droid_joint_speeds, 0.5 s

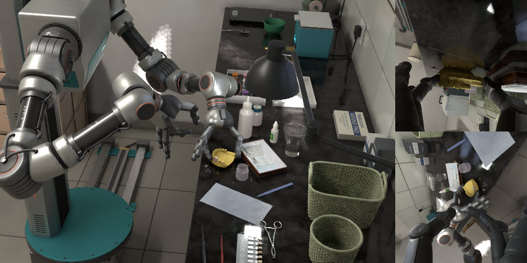R joints -3 68 20 127 -95 68 3, 473 -331 185, 61 42 -67, -61 -29 -74, 17, tips 0 -18 145, 23 102 129, 0 17 147, -23 102 129. L joints 39 -10 -37 75 -137 67 63, 568 -233 24, 22 -74 -64, 94 34 -7, 69, tips 0 46 145, 23 -88 140, 0 -42 147, -23 -88 140. Torso joints 610. Camera 583 -1553 1000, -6 83 -56, 99 10 4

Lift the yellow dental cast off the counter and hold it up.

[0.19, 0.02, -0.36, -0.05, -0.13, -0.14, 0.04, 0.86, 0.000, 0.000, 0.000, 0.000, 0.000, 0.000, 0.000, 0.000, 0.000, 0.000, 0.000, 0.000, 0.12, 0.03, -0.10, 0.12, -0.03, 0.04, -0.14, 0.57, 0.000, 0.000, 0.000, 0.000, 0.015, 0.008, 0.000, 0.000, 0.000, 0.000, 0.015, 0.008, 0.000]
